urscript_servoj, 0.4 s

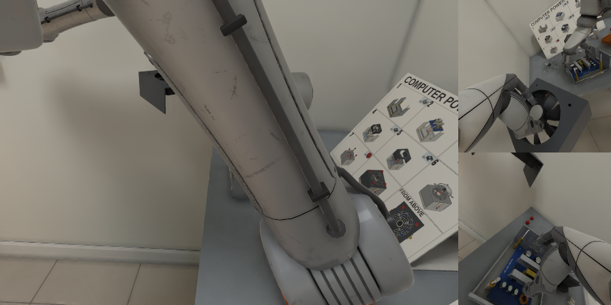R joints 16 31 -41 110 28 -63 9, 546 -128 62, -1 -1 -100, 74 68 -1, 77, tips 11 5 134, 25 97 135, 6 99 135, -11 43 71. L joints 22 44 -38 131 34 -77 29, 530 164 208, 0 0 -100, -83 56 0, 22, tips 14 -24 134, 16 -75 135, 7 -49 67, -11 -47 60. Torso joints 849. Base. Camera -1 -447 438, 69 52 -50, 63 -77 7
servoj([0.2771, 0.5422, -0.7206, 1.9193, 0.4965, -1.0935, 0.1544]) # right
rq_move(66) # right
set_thumb([0.011, 0.005, 0.134]) # right
set_index([0.025, 0.097, 0.135]) # right
set_middle([0.006, 0.099, 0.135]) # right
set_ring([-0.011, 0.043, 0.071]) # right
servoj([0.3883, 0.7675, -0.6702, 2.2843, 0.5935, -1.3464, 0.5049]) # left
rq_move(201) # left
set_thumb([0.014, -0.024, 0.134]) # left
set_index([0.016, -0.075, 0.135]) # left
set_middle([0.007, -0.049, 0.067]) # left
set_ring([-0.011, -0.047, 0.060]) # left
set_torso([0.849])
set_base([0.000, 0.000, 0.0000])

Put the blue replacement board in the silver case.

servoj([0.2790, 0.5445, -0.7182, 1.9264, 0.5002, -1.1010, 0.1581]) # right
rq_move(68) # right
set_middle([0.006, 0.099, 0.136]) # right
servoj([0.3895, 0.7680, -0.6696, 2.2861, 0.5945, -1.3485, 0.5060]) # left
rq_move(238) # left
set_thumb([0.005, -0.053, 0.124]) # left
set_index([0.020, -0.048, 0.125]) # left
set_middle([0.007, -0.048, 0.068]) # left
set_base([0.000, 0.000, 0.0001])
